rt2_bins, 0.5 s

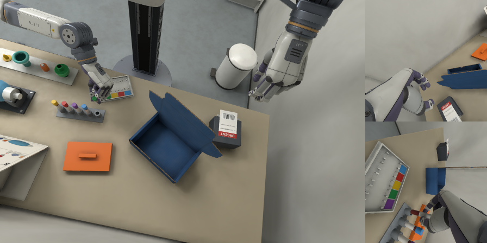R 484 -26 897, 66 -17 -73, 10 99 -14, 2, tips 15 35 124, 16 58 126, 7 45 63, -10 43 56, -22 41 51. L 459 424 1215, 0 0 -100, -100 0 0, 30, tips 15 -24 124, 24 -69 125, 7 -70 125, -10 -40 66, -21 -39 60. Camera 745 222 1612, -34 10 -93, -20 96 18

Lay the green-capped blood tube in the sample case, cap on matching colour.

0 119 125 121 96 194 132 254 128 128 128 128 128 128 128 128 128 128 128 128 128 128 128 128 128 128 128 128 128 176 128 128 128 128 128 128 128 128 128 128 128 128 128 128 128
